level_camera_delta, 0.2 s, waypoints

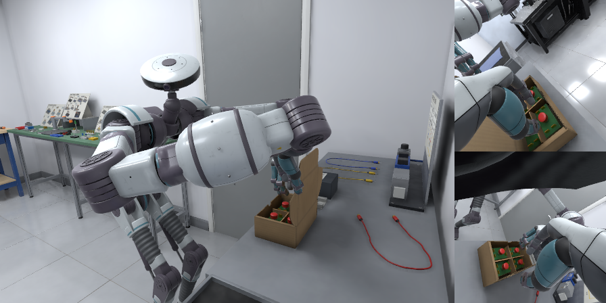R 164 282 703, 27 93 26, -20 -21 96, 43, tips 21 26 154, 30 89 154, 6 89 155. L 188 384 899, 8 99 -10, 66 2 75, 34, tips 21 -29 153, 30 -84 155, 5 -84 155. Base. Camera 1403, -1 26 97, 100 5 0

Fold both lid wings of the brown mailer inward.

R500500500500500500501t500500500i500499500m500500500 L522458505495511502509t500504500i500495500m500495500 B500500500
